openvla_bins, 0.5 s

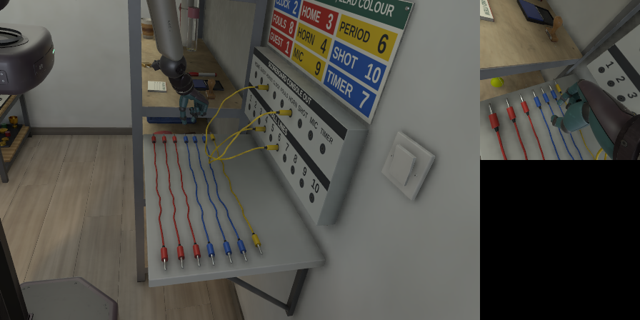R -174 -137 1163, -21 84 50, 62 -28 73, 13, tips 15 27 124, 15 67 125, 7 43 74, -10 40 66, -22 39 60. Base. Camera 607, 13 -85 -51

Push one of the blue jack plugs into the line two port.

139 140 156 165 169 179 35 128 128 128 128 128 128 128 128 128 128 128 128 128 128 128 128 128 128
